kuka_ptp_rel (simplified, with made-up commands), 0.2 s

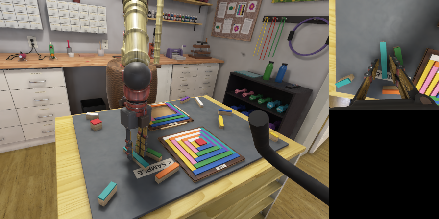R joints 10 49 24 55 0 51 -36, 771 -129 907, 0 0 -100, -43 90 0, 35. Torso joints 309. Base. Camera 1253 -233 1322, -83 34 -44, 34 94 9

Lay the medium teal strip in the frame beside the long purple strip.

PTP_REL {A1 -0.01, A2 0.19, A3 -0.12, A4 -0.19, A5 -0.01, A6 0.18, A7 0.01}
